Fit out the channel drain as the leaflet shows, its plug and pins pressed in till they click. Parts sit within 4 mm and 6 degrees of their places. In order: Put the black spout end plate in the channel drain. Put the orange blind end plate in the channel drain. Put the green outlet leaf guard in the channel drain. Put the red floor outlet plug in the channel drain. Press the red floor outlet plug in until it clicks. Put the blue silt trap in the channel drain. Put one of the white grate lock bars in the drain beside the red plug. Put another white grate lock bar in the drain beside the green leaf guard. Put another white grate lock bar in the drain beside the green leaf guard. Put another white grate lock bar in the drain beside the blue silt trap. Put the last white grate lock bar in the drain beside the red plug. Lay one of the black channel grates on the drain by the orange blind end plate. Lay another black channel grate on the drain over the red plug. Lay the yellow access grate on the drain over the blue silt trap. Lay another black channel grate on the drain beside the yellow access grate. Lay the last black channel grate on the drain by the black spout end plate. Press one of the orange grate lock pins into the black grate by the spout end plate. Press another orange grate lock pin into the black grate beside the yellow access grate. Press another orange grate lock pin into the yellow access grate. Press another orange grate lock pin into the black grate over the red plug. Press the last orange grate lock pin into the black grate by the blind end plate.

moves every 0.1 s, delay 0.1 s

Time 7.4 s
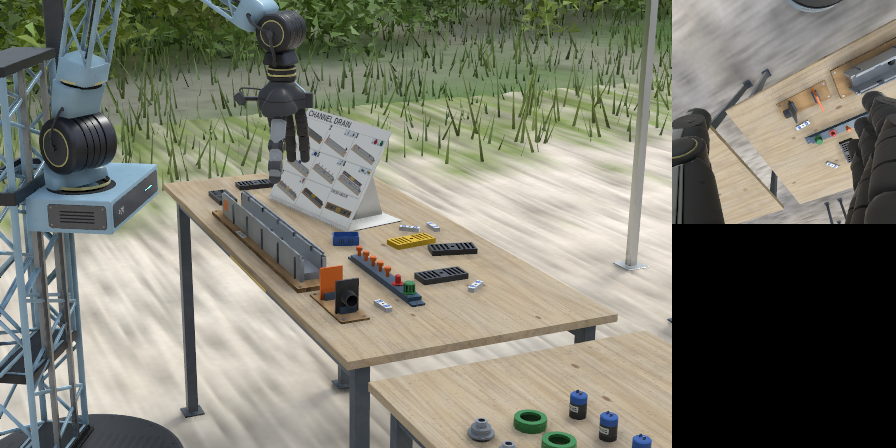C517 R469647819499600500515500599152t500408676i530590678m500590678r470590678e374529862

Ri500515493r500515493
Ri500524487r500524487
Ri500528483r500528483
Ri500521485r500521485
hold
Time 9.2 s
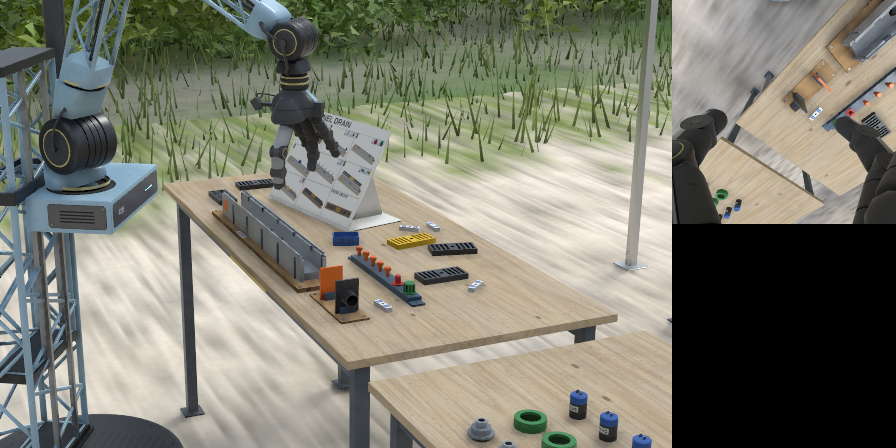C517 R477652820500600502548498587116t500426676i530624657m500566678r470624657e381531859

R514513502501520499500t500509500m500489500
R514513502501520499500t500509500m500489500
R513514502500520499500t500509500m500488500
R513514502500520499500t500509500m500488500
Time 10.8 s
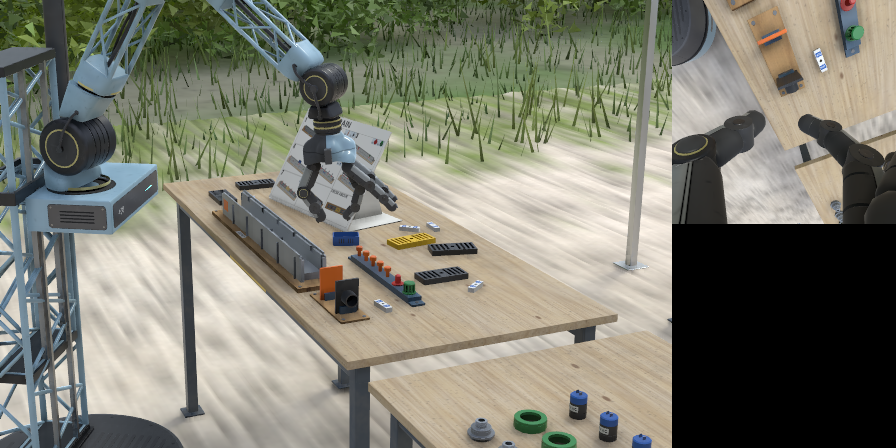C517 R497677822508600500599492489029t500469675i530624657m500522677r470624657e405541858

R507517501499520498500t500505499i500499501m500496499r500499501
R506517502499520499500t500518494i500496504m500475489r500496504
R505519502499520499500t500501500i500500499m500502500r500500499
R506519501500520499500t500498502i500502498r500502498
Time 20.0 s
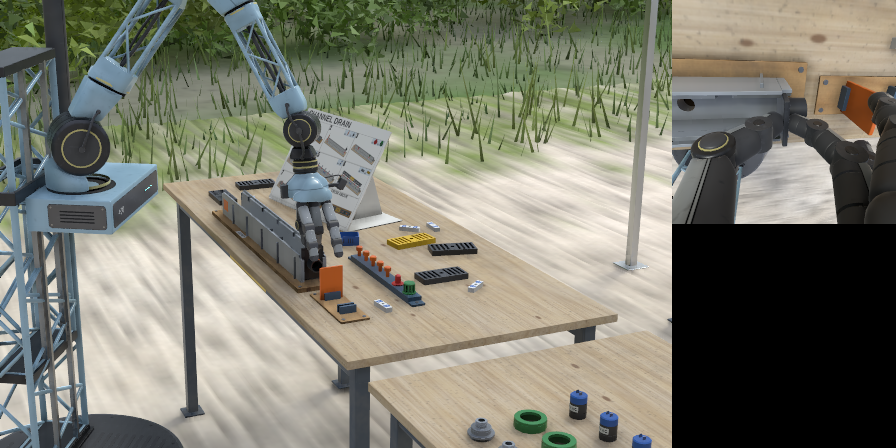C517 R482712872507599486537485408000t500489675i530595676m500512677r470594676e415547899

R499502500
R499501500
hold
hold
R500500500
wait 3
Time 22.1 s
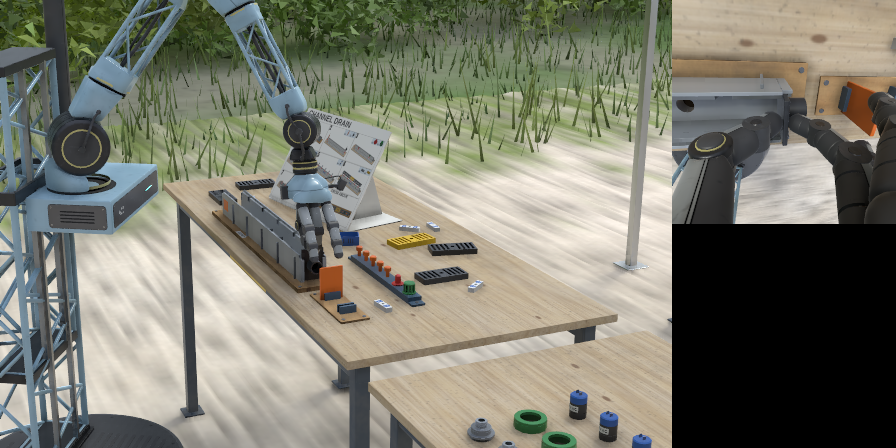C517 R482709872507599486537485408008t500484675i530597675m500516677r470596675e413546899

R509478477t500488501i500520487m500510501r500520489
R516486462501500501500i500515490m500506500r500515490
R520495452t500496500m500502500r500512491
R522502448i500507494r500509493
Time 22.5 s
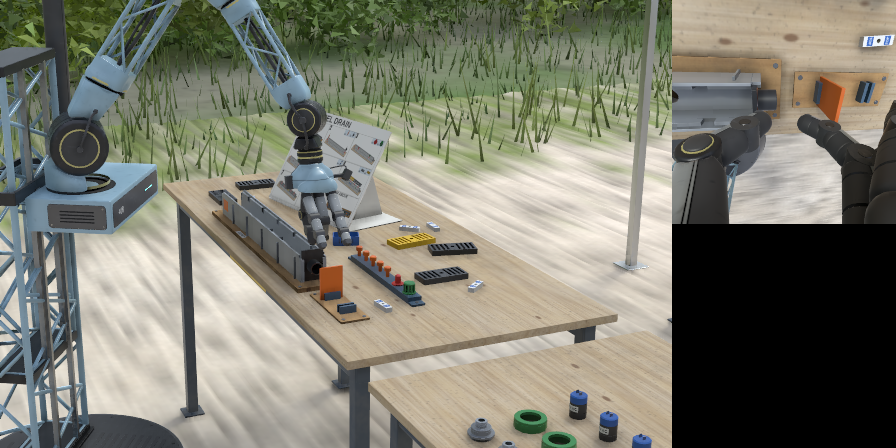C517 R487703859506599487537486408029t500473676i530617664m500525678r470618662e414545891

R520503453r500506495
R514507468i500505496r500502498
R509511483i500508493
R504510494r500503497
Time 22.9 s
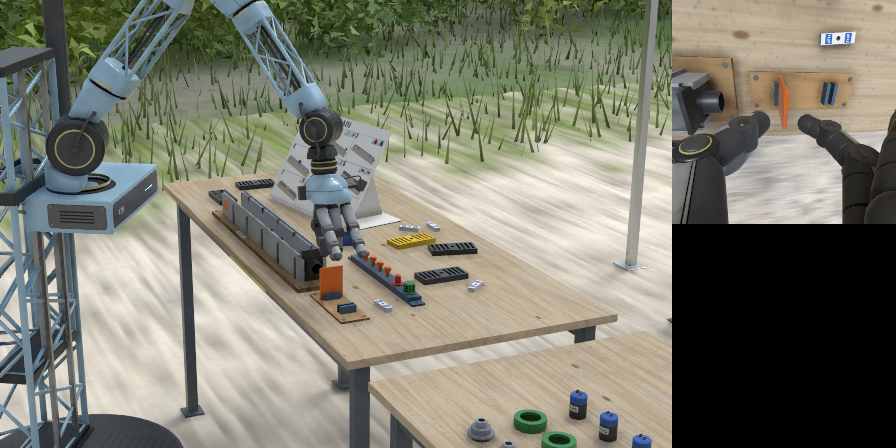C517 R494706845506599488537486408029t500473676i530620661m500525678r470622660e421549884

Ri500505496
hold
hold
Rr500504496
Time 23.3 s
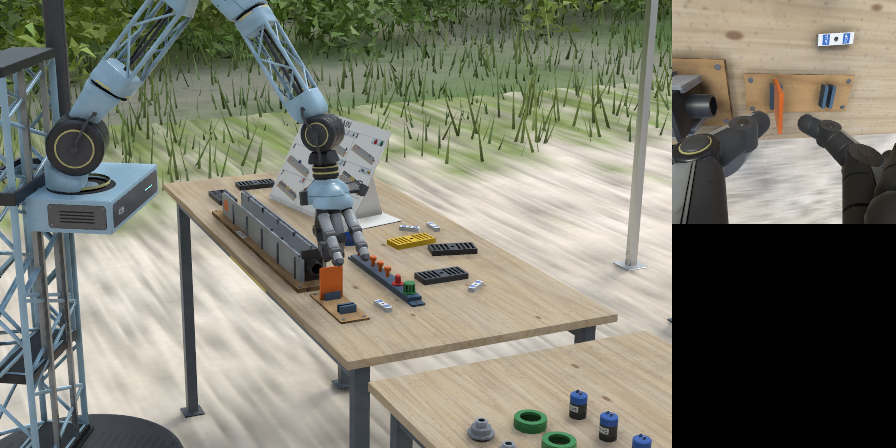C517 R494707844506599487537486408029t500473676i530625657m500525678r470622660e422550883

R499503500500500501500t500503500m500497500r500503497
R498508500500499501500t500504500m500496500
R498513500t500504500
R498514500t500504500m500496500
R499511500t500504500m500496500
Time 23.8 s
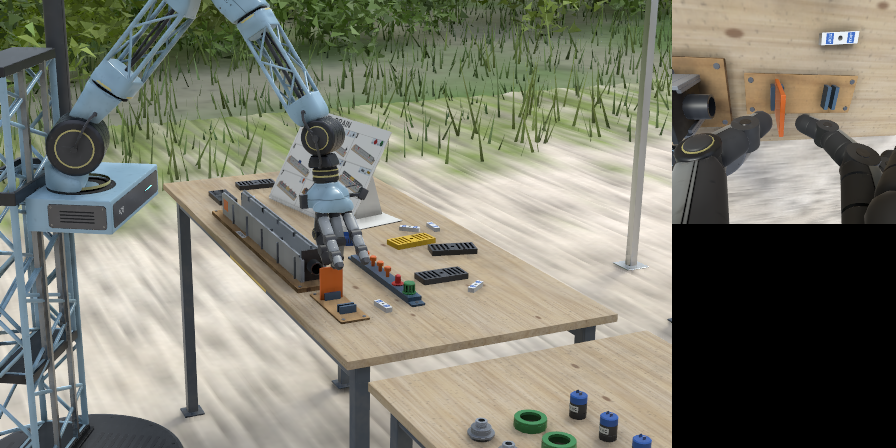C517 R493711844505599487538486409022t500476676i530625657m500522678r470621660e424552883

R500508500499500500500t500504500m500496500
R500504500t500504500m500496500
Rt500504500m500496500
Rt500504500m500496500
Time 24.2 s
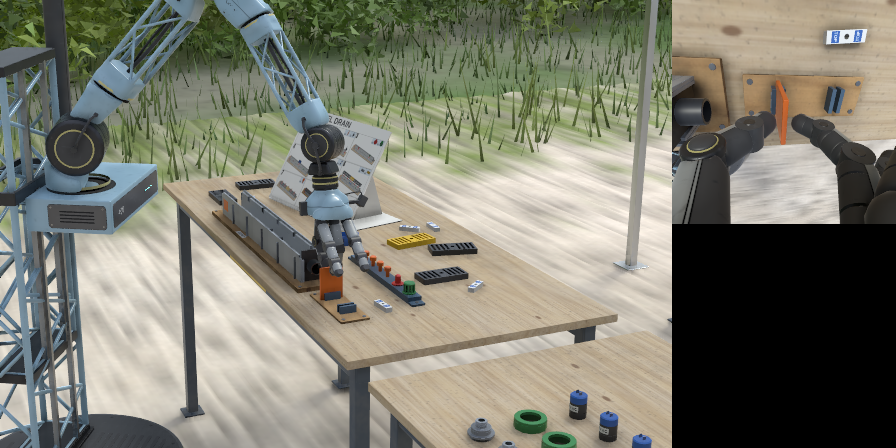C517 R493713844505599487538486409015t500480676i530625657m500518678r470621660e426553884

Rt500504500m500496500
R500501500t500504500m500496500
Rt500504500m500496500
R500500500t500504500m500496500
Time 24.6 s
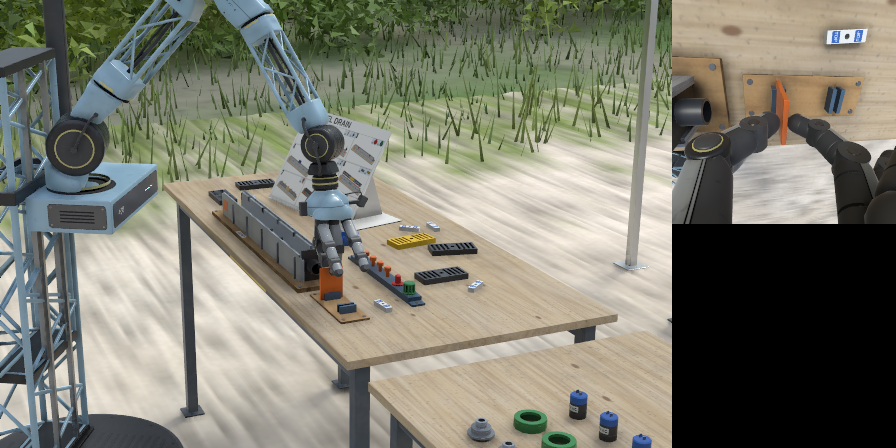C517 R493714844505599486538485409005t500485676i530625657m500513678r470621660e426553884

Rt500499500m500499500
Rt500504498i500497503m500491496r500502498
Rt500510495i500493506m500484492r500498501
Rt500514494i500493506m500480490r500494505
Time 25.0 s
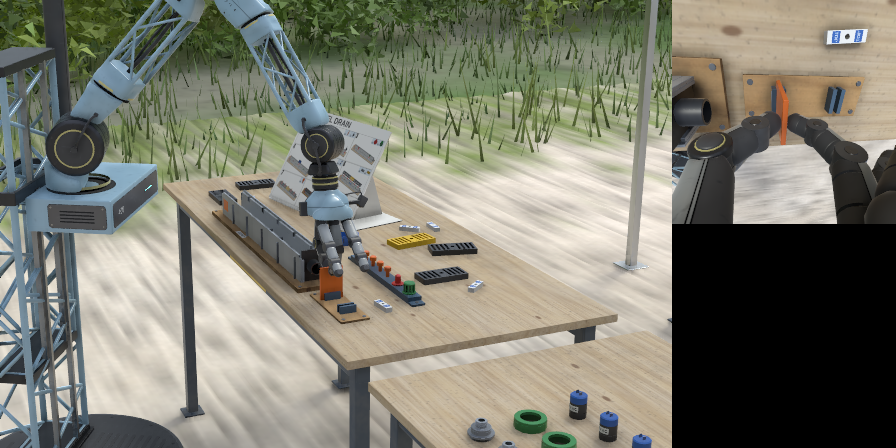C517 R493714844505599486538486409002t500485675i530624658m500511678r470620661e426553884

Ri500492506r500493505
Ri500492506r500495504
Ri500492506m500481491r500495503
Ri500492505r500494504
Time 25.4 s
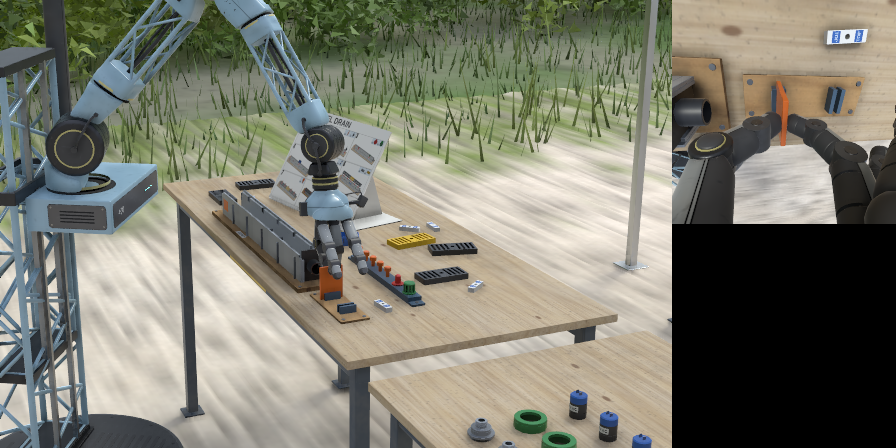C517 R493714844505599486538486409000t500487675i530615665m500510677r470612667e426553884

Ri500492505
Ri500492505r500494503
R500494500t500518491i500492504m500472485r500496502
R500483500t500521490i500494503m500469483r500496502
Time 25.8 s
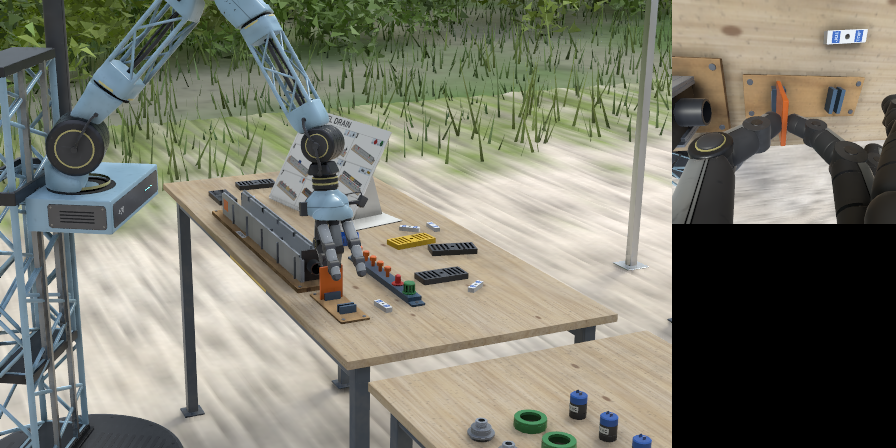C517 R493714844505599486538486409000t500487675i530606671m500510677r470606671e426553884

R498470505i500496502m500468482r500495502
R494459513i500495502
R489457528r500495502
R483461543i500496502r500495502
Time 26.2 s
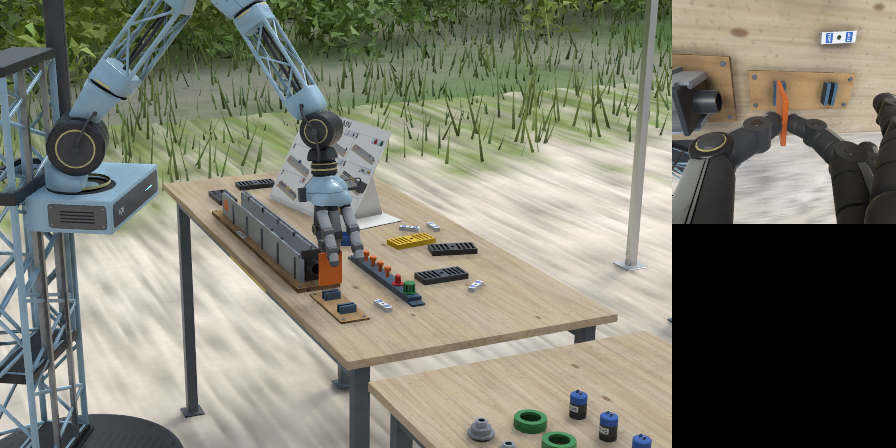C517 R492703846505599487538486409000t500487675i530599675m500510677r470599674e418548886

R479470554501500500500
R476478560
R475483562
R475488564500500500500
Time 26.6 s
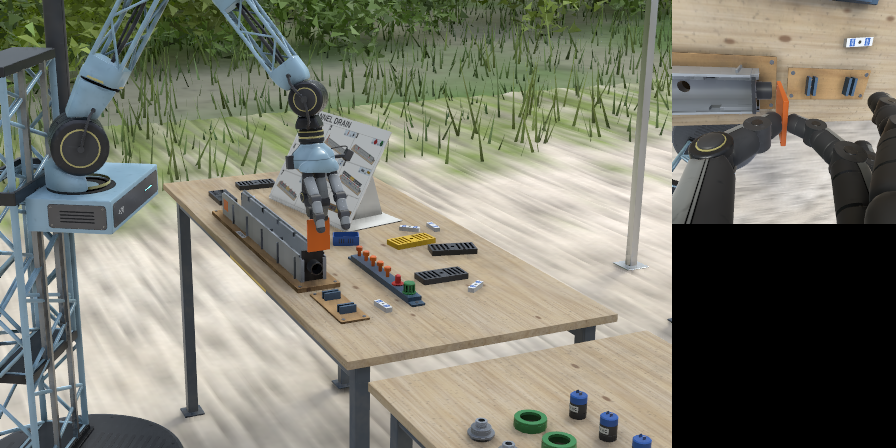C517 R484690866506599487538486409000t500487675i530595676m500510677r470595676e402539894

R475490564
R475493563501500500500
R475494563
R475495564
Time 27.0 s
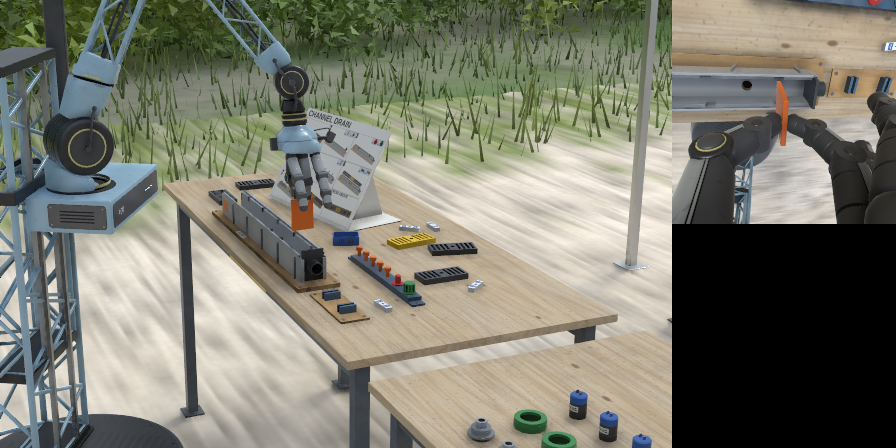C517 R474686891507599487538485409000t500487675i530595676m500510677r470595676e389534901

R474496564
R474497564501500500500
R474497564
R474497564
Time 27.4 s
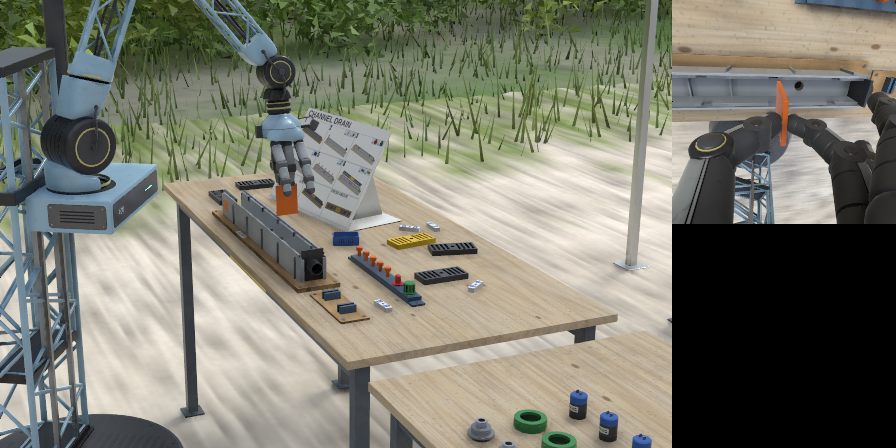C517 R462684920508599487538485409000t500487675i530595676m500510677r470595676e379532908

R474498563501500500500
R474499563
R473499563501499500500
R473499563
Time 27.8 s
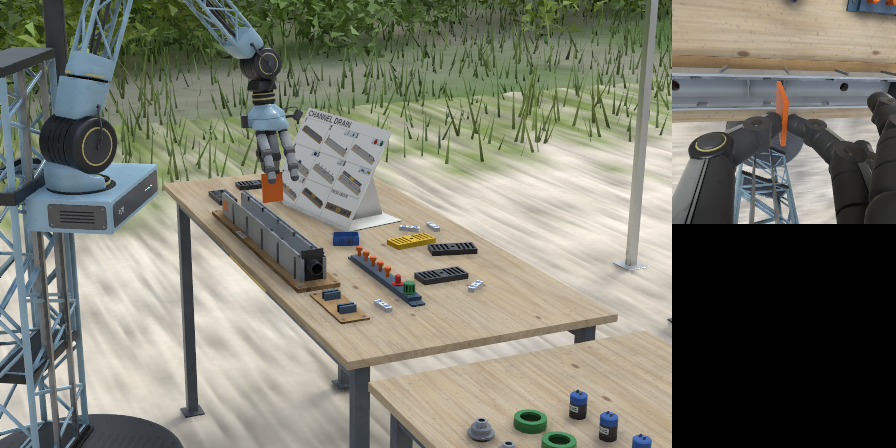C517 R453683943508599487537485408000t500487675i530595676m500510677r470595676e375533913

R473500564501500499500
R473501563
R473501563
R474501563
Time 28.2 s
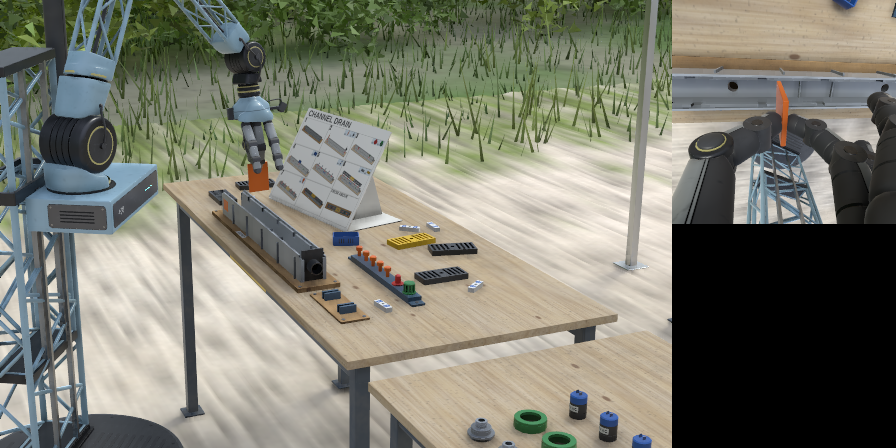C517 R442683968509599487537485408000t500487675i530595676m500510677r470595676e371535923

R473503563
R472505563501499500500
R473507560
R474511558502500499500
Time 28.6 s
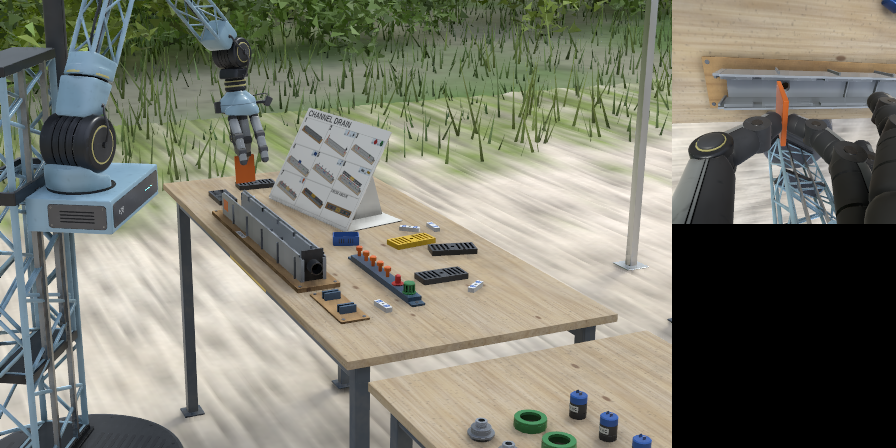C517 R431684993510599487538485409000t500487675i530595676m500510677r470595676e369539935

R479516546
R486521529
R495518512
R499510503
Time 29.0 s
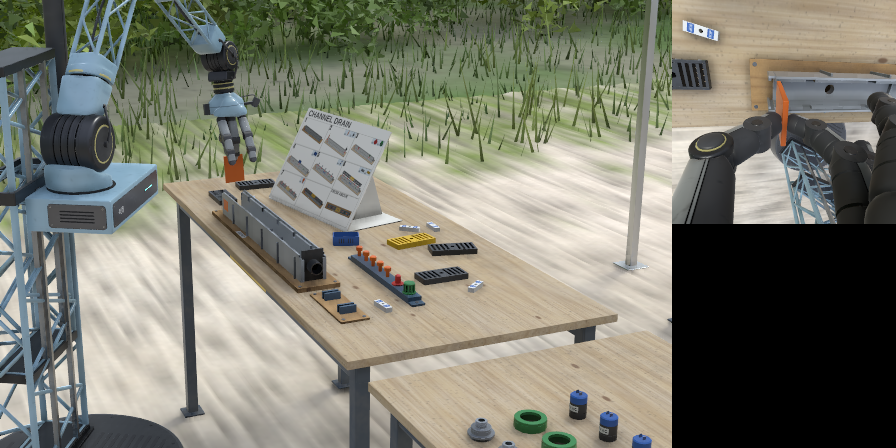C517 R422690999511599488537485408000t500487675i530595676m500510677r470595676e367546947

hold
hold
hold
hold
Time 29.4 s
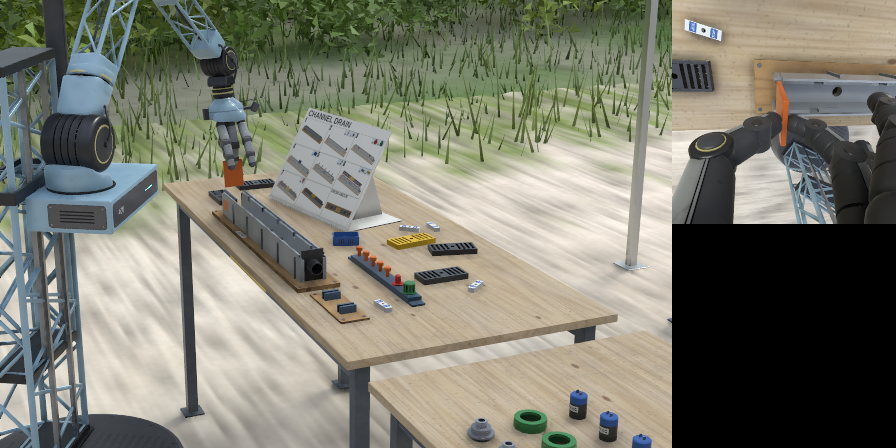C517 R422693999510599489537486408000t500487675i530595676m500510677r470595676e368547948

hold
R500501499
R500503497500500501500
R499504496500500502500
R500504497500500502500
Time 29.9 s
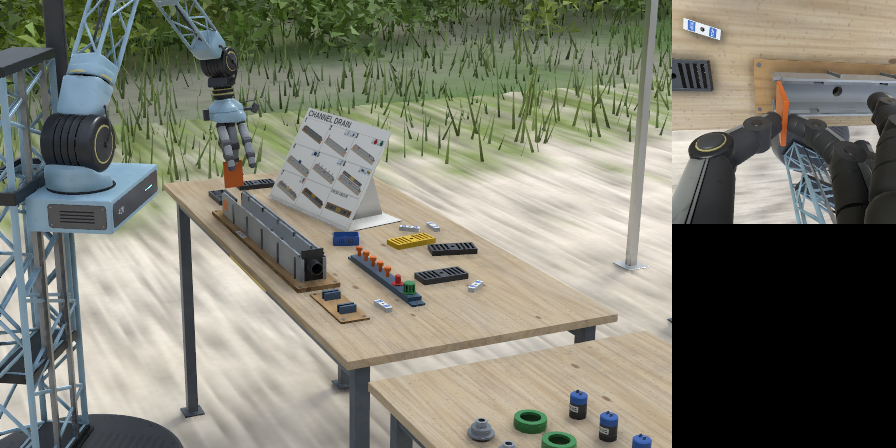C517 R422694999510599489538486408000t500487675i530595676m500510677r470595676e368547948

R500505498
R500506499
R500506499
R500504500
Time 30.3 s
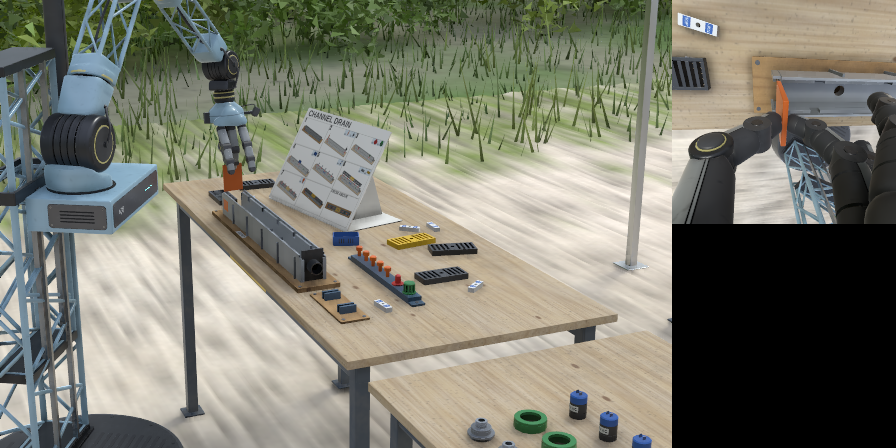C517 R421696999508599489538487408000t500487675i530595676m500510677r470595676e369548949

R500504500
R500503499
R499502499
R499501498
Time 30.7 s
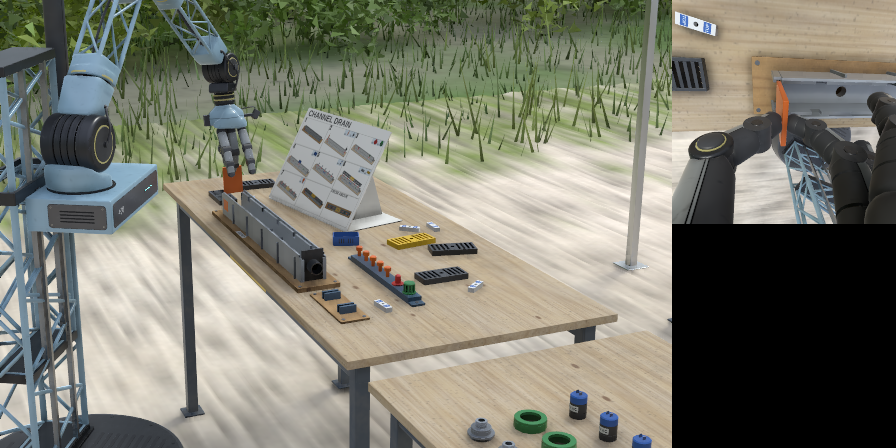C517 R421698999508599489538487408000t500487675i530595676m500510677r470595676e370549950

R500501498
R501502499499500501500
R502503500499500502500
R502504500499500502500
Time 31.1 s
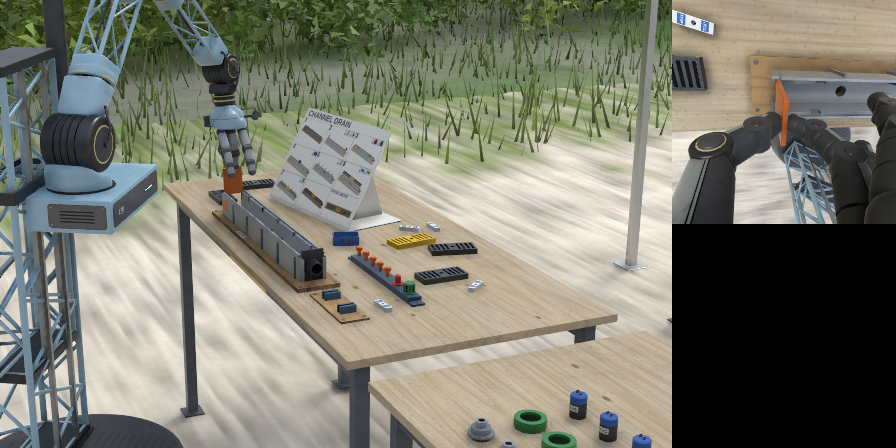C517 R422699999507599488538486409000t500487675i530595676m500510677r470595676e370549951

R502505500499500502500
R501503500499500502500
hold
hold
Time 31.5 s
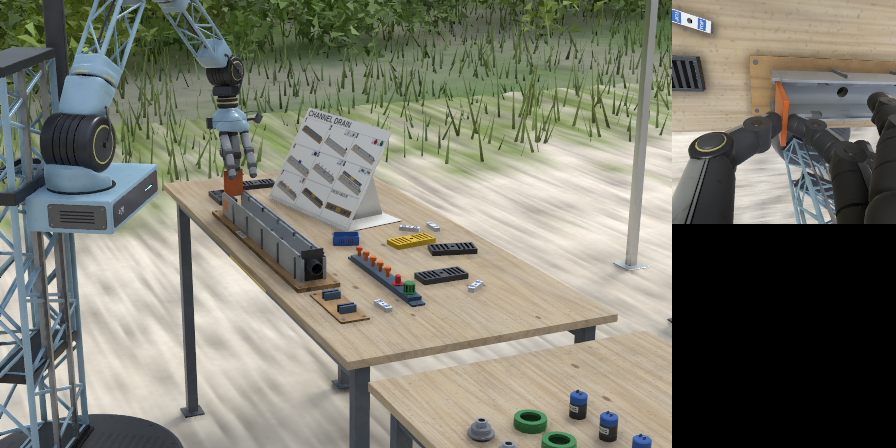C517 R422700999505599487538486409000t500487675i530595676m500510677r470595676e372551952

hold
R500500500
R500502500
R500511500
R500521500500500501500
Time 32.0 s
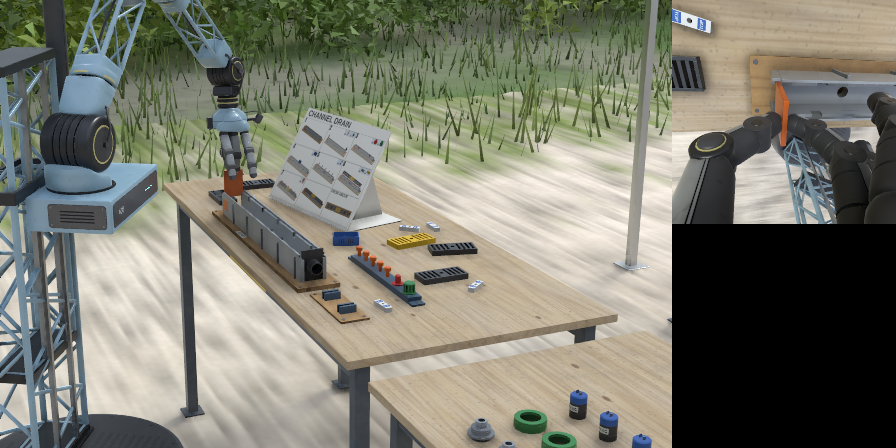C517 R422700999505599487538486409000t500487675i530595676m500510677r470595676e372551952

R501527500
R501525501500500501500
R500518500
R500512500
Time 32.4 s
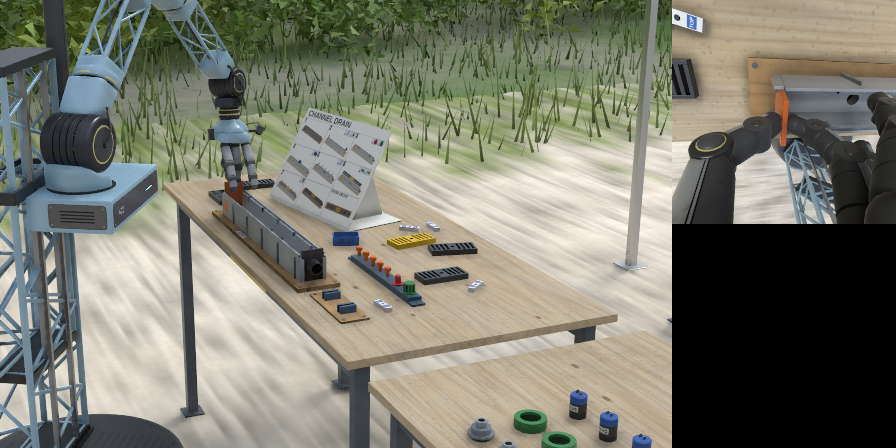C517 R422710999503599487539486409000t500487675i530595676m500510677r470595676e376556958

hold
hold
hold
Rt500515493m500477489
Rt500504498m500493497
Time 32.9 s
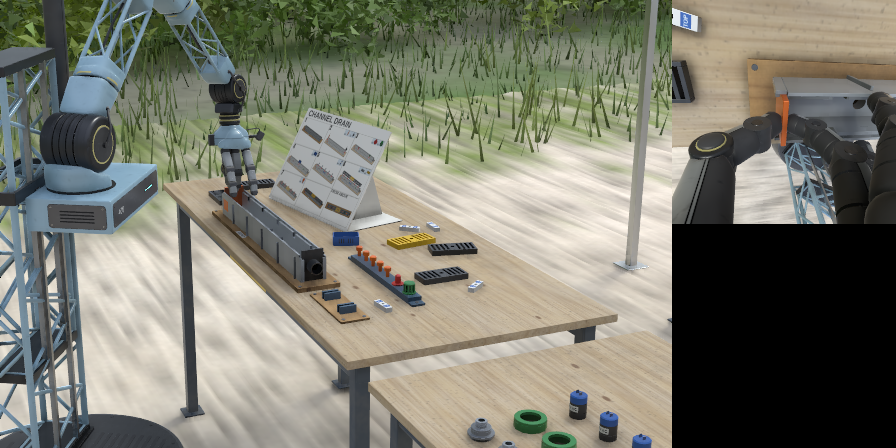C517 R422712999504599487539487409000t500487675i530595676m500510677r470595676e376557958

Rt500499500m500500501
Rm500501500
Rt500499500
R500499500t500499500m500500499
R500489499t500497500m500502499
R502479497500499500500t500492500i500511494m500508500r500511494
R511473484500495500500t500487500i500517491m500513500r500520489
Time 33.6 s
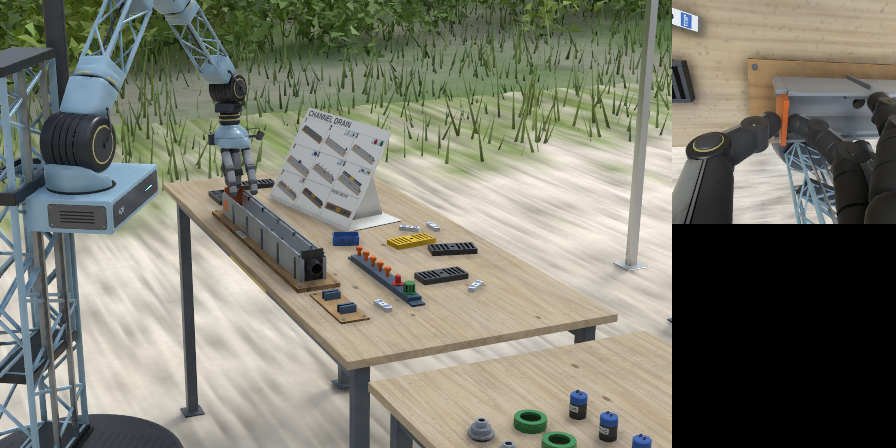C517 R422710999503599487539487409006t500484675i530595676m500513677r470595676e375555956

R522476468500491500500t500486501i500519489m500513501r500520488
R532482453500488500500t500487501i500516489m500513501r500515490
R536488446501486501500t500488501i500511491m500512501r500512491
R538492443500485500500t500491500i500510492m500509500
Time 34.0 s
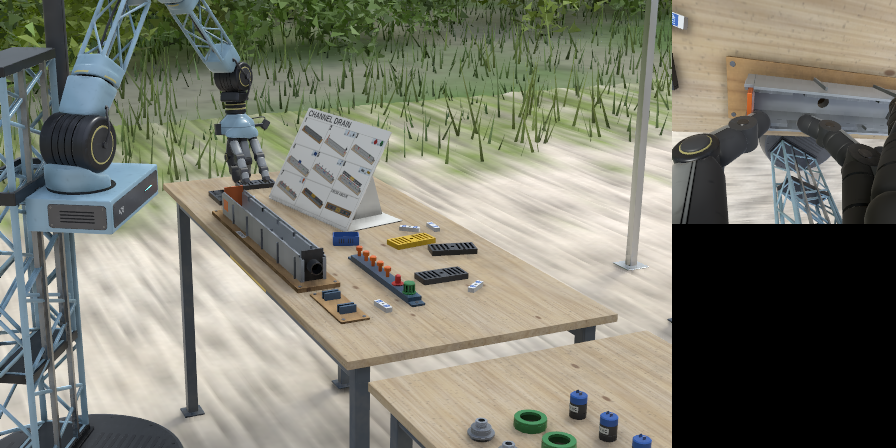C517 R432701999505599488550487415035t500470676i530616664m500528678r470616663e379547944

R539495443500485500500m500506500r500506495
R538496443500485500500
R539498443500485500500t500498500i500501499
R539498442500486500500r500501499
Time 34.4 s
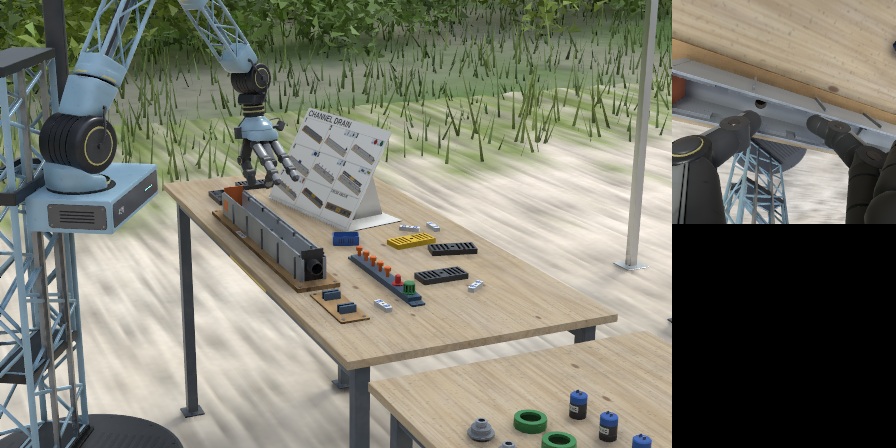C517 R447699976507599490568488427050t500463676i530624657m500536678r470624658e387543931

R538499443500486500500
R538500442500486500500i500502498
R539500443500485500500
R538500444500486500500
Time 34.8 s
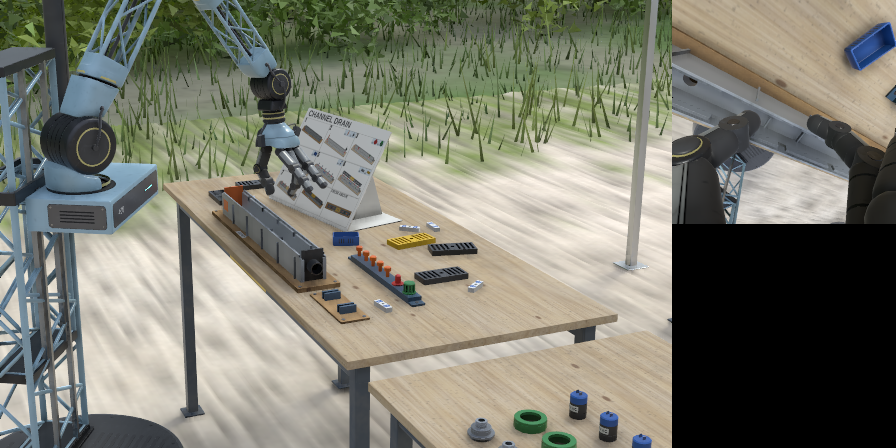C517 R463699953508599492581489442050t500462676i530623659m500536678r470624657e396541918

R537500445500486500500
R537501445500486500500
R537502445500486500500
R537502445500486500500
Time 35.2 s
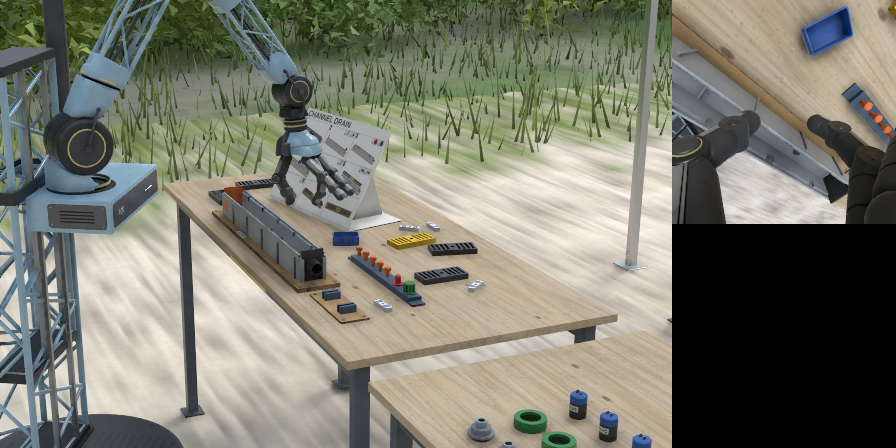C517 R478700931508600495591490460050t500462676i530623659m500536678r470624657e405542906

R537502446500486500500
R538503444500486500500
R538503444500486500500
R538504443500486500500
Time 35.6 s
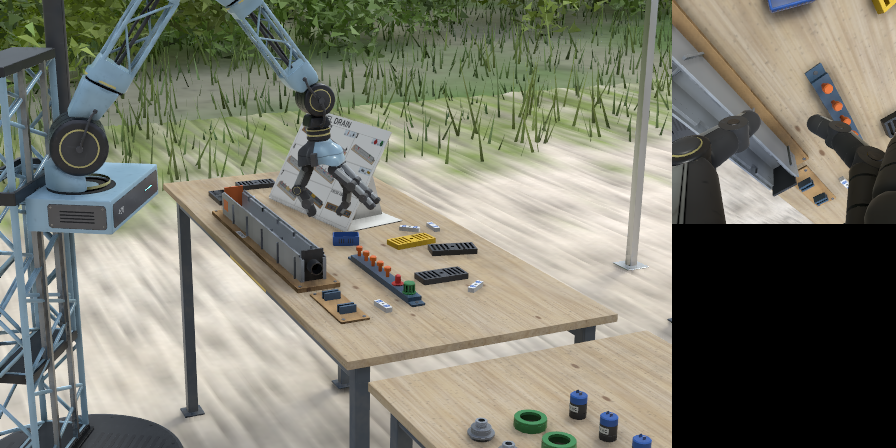C517 R492701912509600496597491476050t500462676i530623659m500536678r470624657e412544896

R538504443500486500500
R539505443500486500500
R539505443500485500500
R538507443500485500500
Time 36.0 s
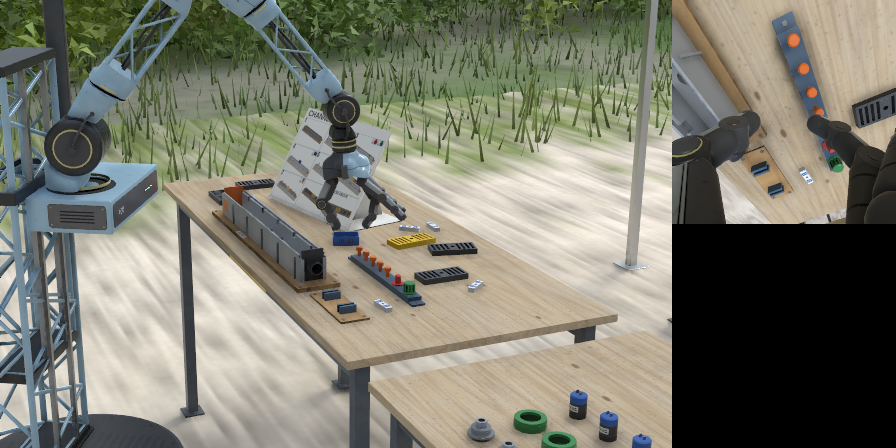C517 R510703887508600499600492499050t500462676i530623659m500536678r470624657e424552876

R538508443500486500500
R538510443500486500500
R538512444500485500500
R537517447500486500500
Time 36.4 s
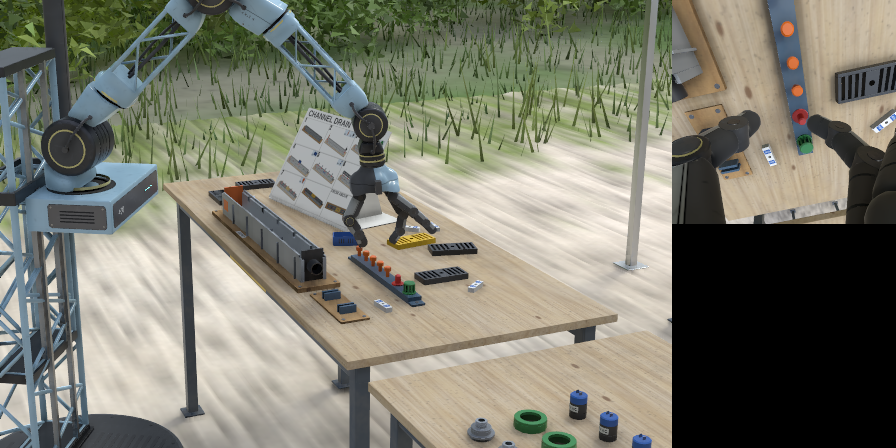C517 R525706864507600501598493520050t500462676i530623659m500536678r470624657e434563860

R534522450500487500500
R525526464500489500500
R513527479500493500500
R504520494500497499500
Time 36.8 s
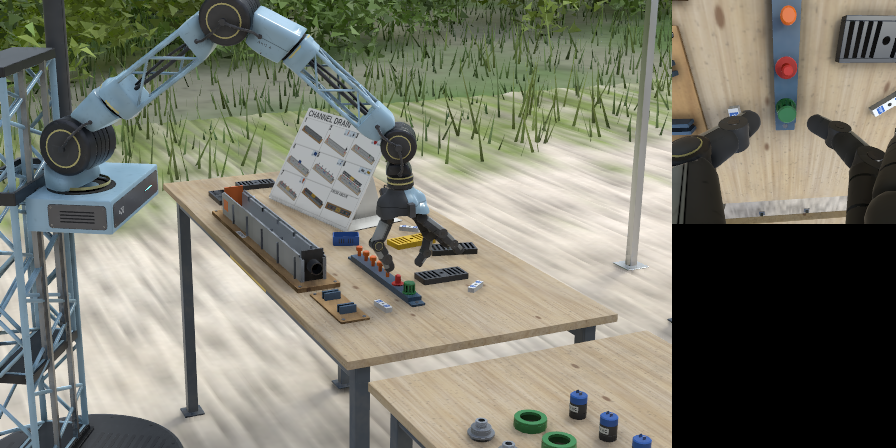C517 R537714847505600502593494535050t500462676i530623659m500536678r470624657e441574850

R501509500
hold
hold
hold
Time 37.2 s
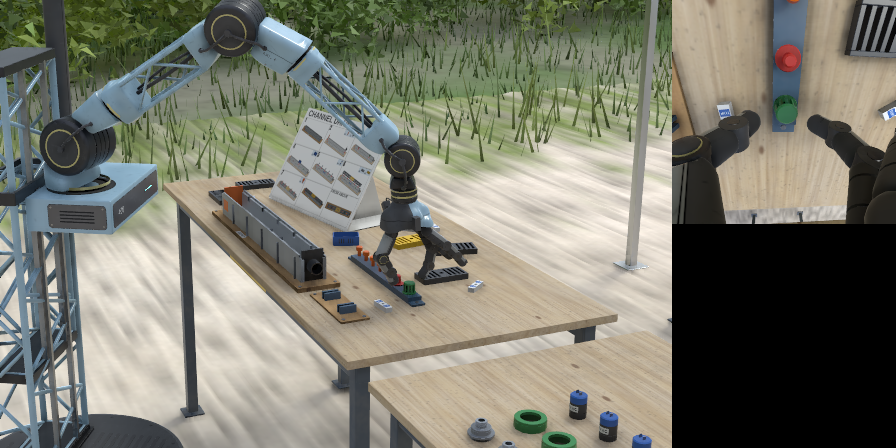C517 R538719846506600503592493538050t500462676i530623659m500536678r470624657e443577848

R501504501499499500500t500503500i500502498m500497500
R502509502t500505500m500495500
R503512503m500495500
R502510502t500505500m500495500
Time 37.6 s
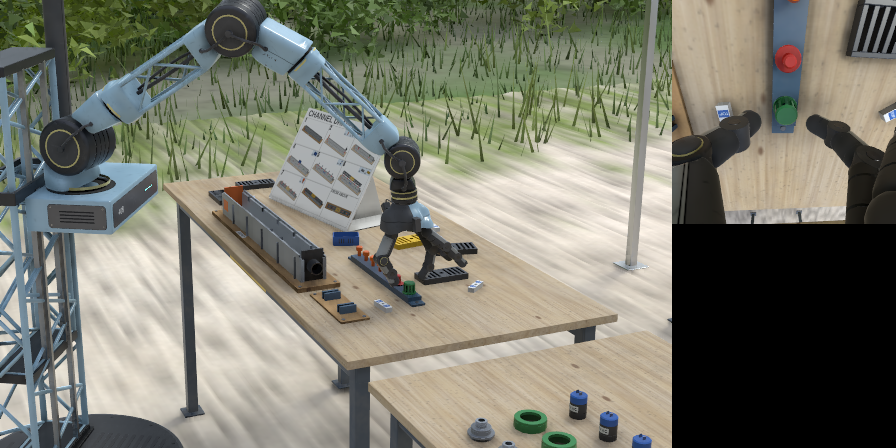C517 R538721846506600502592494538047t500464676i530622659m500534678r470624657e444578849

R501507500t500505500m500495500
R500506500t500505500m500495500
Rt500505500m500495500
Rt500505500m500495500
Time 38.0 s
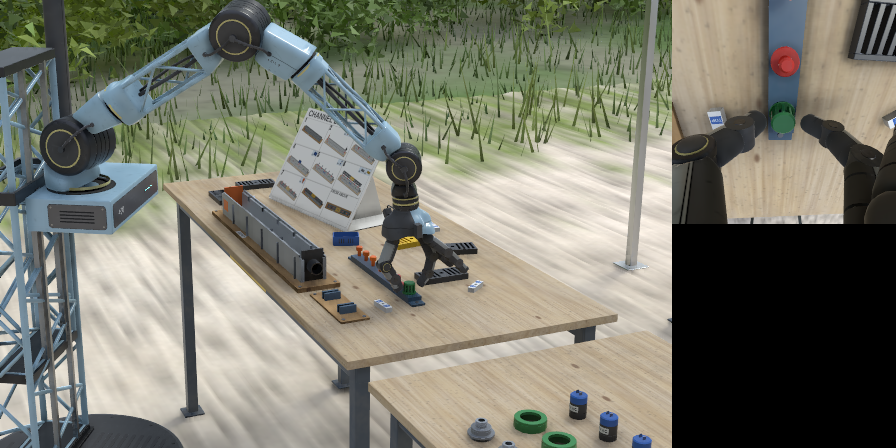C517 R539724847506600502592494538034t500470676i530622659m500527678r470624657e446581849

Rt500505500m500495500
Rt500505500m500495500
Rt500505500m500495500
Rt500501500m500498500
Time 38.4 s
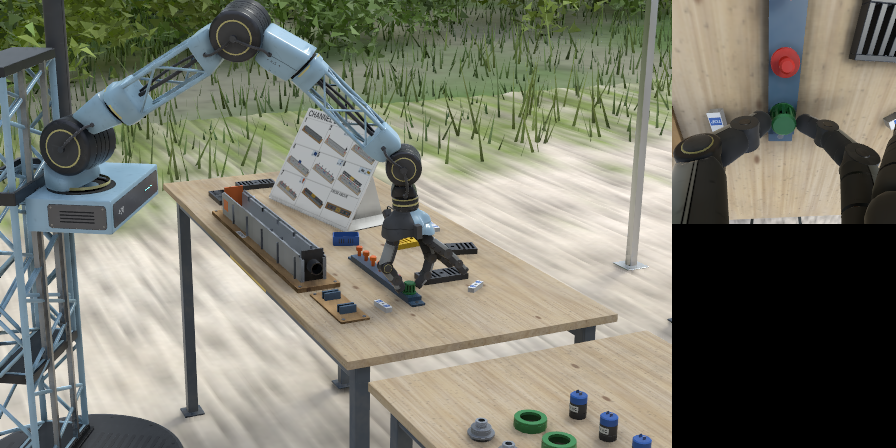C517 R539724847506600502592494538024t500475676i530622659m500522678r470624657e446581849

Rt500507498i500501499m500488496r500497503
Rt500514494i500497502m500478490r500494505
Rt500519492i500493505m500471486r500493506
Ri500492506m500473488r500492506
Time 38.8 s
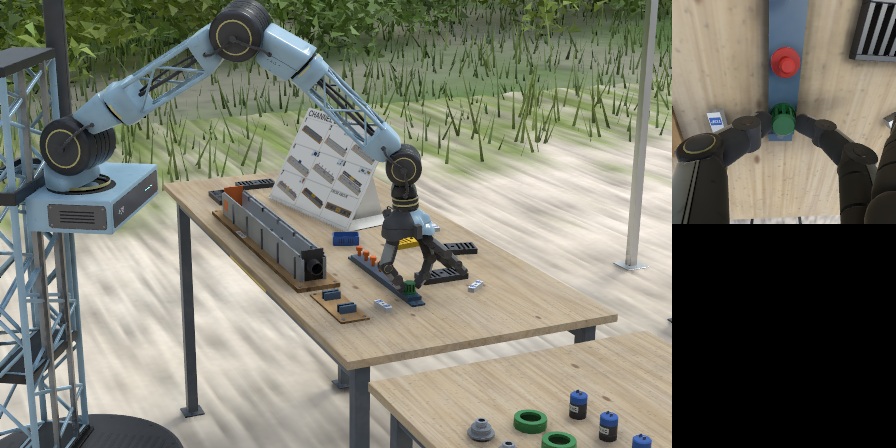C517 R539724847506600502592494538020t500477675i530616665m500520677r470620661e446581849

Rt500519493i500495504m500472488r500492506
Ri500504497r500508493
Ri500504497r500509492
Rt500518493i500504497
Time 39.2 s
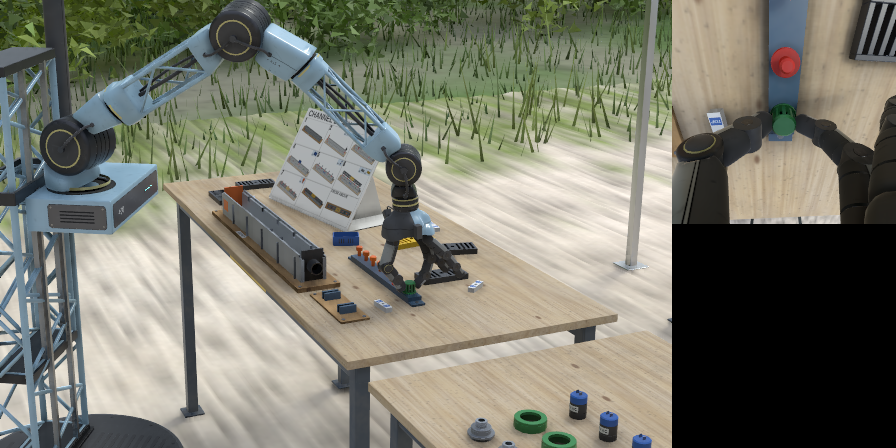C517 R539724847506600502592494538020t500477675i530611669m500520677r470619662e446581849

Ri500504497r500504497
Rr500501500
Rr500501500
hold
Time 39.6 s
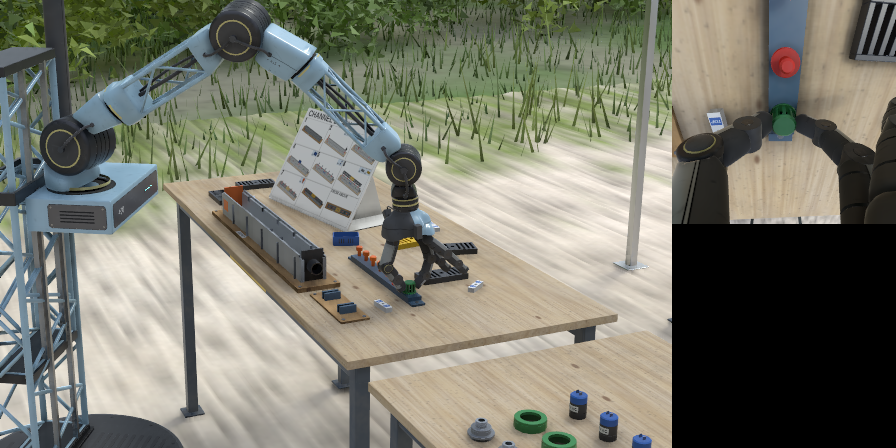C517 R539724847506600502592494538020t500477675i530612667m500520677r470625656e446581849

hold
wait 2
R498487501500496500500i500510492r500501499
R495473503501491499500
R482461513501482498500i500510491
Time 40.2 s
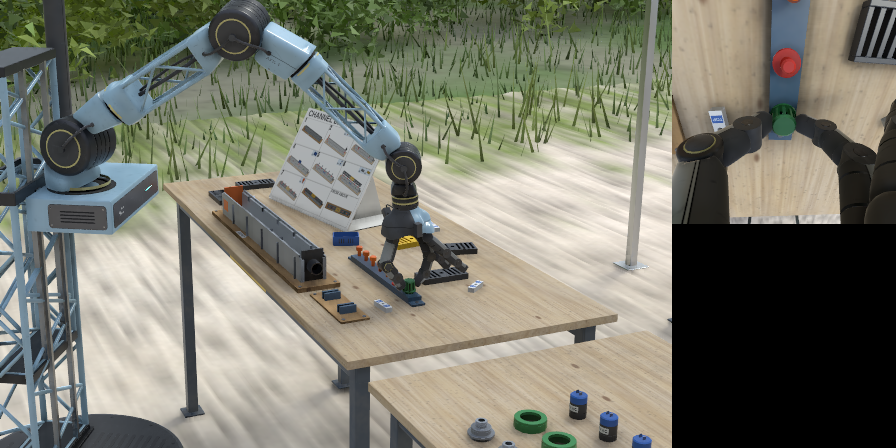C517 R538719847506600502590493544020t500477675i530619662m500520677r470625657e443578848

R467461525502474497500i500508493
R455467535502468497500
R448475539503466498500
R445483541503466498500
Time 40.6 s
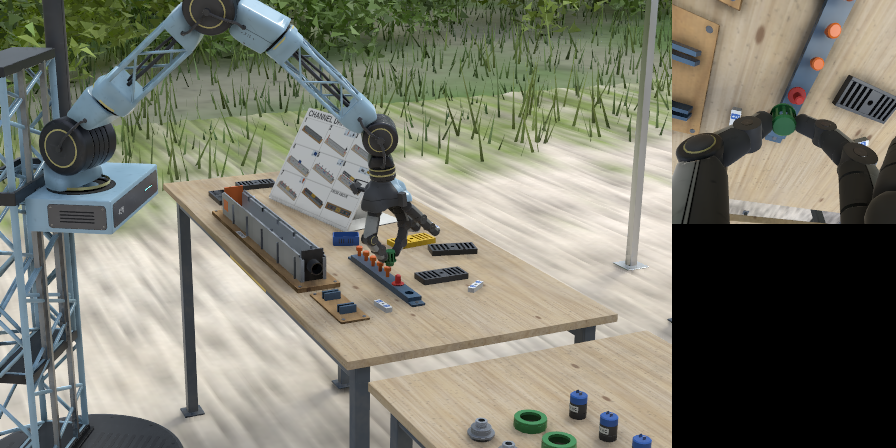C517 R525707857509599507569489571020t500477675i530624657m500520677r470625657e432565846

R444487543504466499500
R443489543504466499500
R444492543504466500500
R444494543504466500500
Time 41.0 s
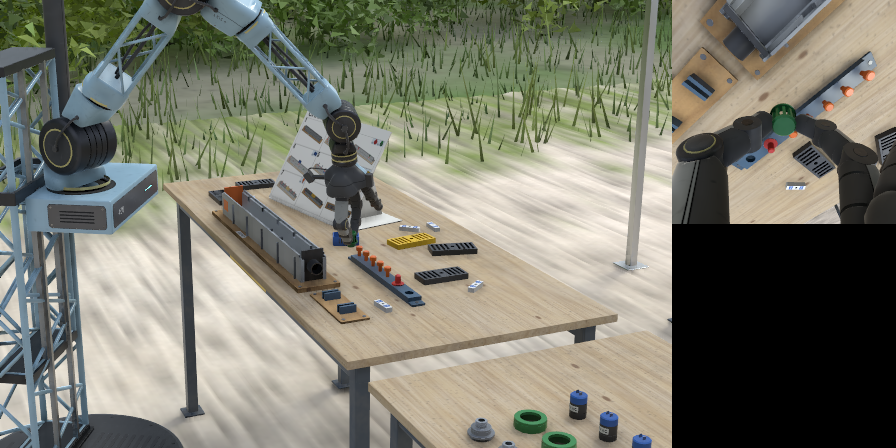C517 R499701876506599516523484596020t500477675i530626656m500520677r470625657e415552842

R444496544505466501500
R444500544505466501500
R447505541505468502500
R460516532504474502500
